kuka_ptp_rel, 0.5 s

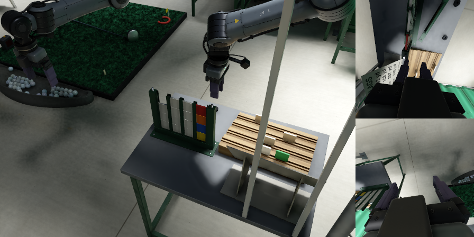R joints 16 5 19 84 -1 -100 -19, 501 -405 357, 0 0 -100, 0 -100 0, 94. L joints 55 38 -106 112 -62 -39 68, 262 155 288, 0 0 -100, -100 2 0, 32. Torso joints 786. Base. Camera 1054 428 1022, -61 -34 -72, -43 90 -6

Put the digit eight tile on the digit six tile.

R: PTP_REL {A1 0.02, A2 0.00, A3 0.00, A4 0.05, A5 0.00, A6 -0.07, A7 0.00}
L: PTP_REL {A1 -4.93, A2 14.42, A3 -6.12, A4 -4.80, A5 22.30, A6 2.64, A7 -26.43}
